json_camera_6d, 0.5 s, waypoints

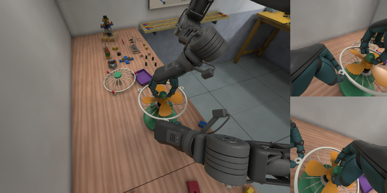R 68 -10 509, 1 66 75, -99 -9 10, 33, tips 15 23 124, 23 71 126, 6 70 125, -10 40 66. L 73 92 463, 10 0 99, 99 10 -10, 3, tips 15 -34 125, 16 -60 126, 7 -45 63, -10 -43 56. Base. Camera 560, -1 -64 -76
{"right": {"position": [0.068, -0.010, 0.509], "rotation": [-0.129, 0.745, -0.655, -0.992, -0.087, 0.095], "gripper": 0.033, "thumb": [0.015, 0.023, 0.124], "index": [0.023, 0.071, 0.126], "middle": [0.006, 0.070, 0.125], "ring": [-0.010, 0.040, 0.066]}, "left": {"position": [0.073, 0.092, 0.463], "rotation": [0.104, -0.994, -0.009, 0.989, 0.105, -0.104], "gripper": 0.003, "thumb": [0.015, -0.034, 0.125], "index": [0.016, -0.060, 0.126], "middle": [0.007, -0.045, 0.063], "ring": [-0.010, -0.043, 0.056]}, "base": [0.000, 0.000, 0.000]}

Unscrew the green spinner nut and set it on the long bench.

{"right": {"position": [0.069, -0.011, 0.510], "rotation": [-0.208, 0.745, -0.634, -0.978, -0.150, 0.144], "gripper": 0.026, "thumb": [0.015, 0.026, 0.124], "index": [0.023, 0.066, 0.126], "middle": [0.006, 0.066, 0.125], "ring": [-0.010, 0.041, 0.065]}, "left": {"position": [0.073, 0.091, 0.463], "rotation": [0.104, -0.995, -0.009, 0.989, 0.104, -0.103], "gripper": 0.000, "thumb": [0.018, -0.052, 0.119], "index": [0.018, -0.042, 0.119], "middle": [0.007, -0.045, 0.062], "ring": [-0.010, -0.043, 0.056]}, "base": [0.000, 0.000, 0.000]}
